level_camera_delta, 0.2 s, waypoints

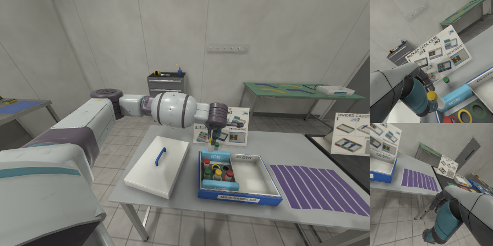R 567 465 -61, 0 100 1, 63 0 78, 60, tips 22 18 153, 30 98 155, 6 98 155. L 156 465 530, 0 100 1, -10 1 -99, 25, tips 22 -34 153, 30 -79 155, 6 -79 154. Base. Head 39 34. Camera 697, 0 56 83, 100 0 0

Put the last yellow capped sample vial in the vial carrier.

R500500500500500500499t500500500i500500500m500500500 L525518471500500500485t501489498i500508498m500504498 B500500500
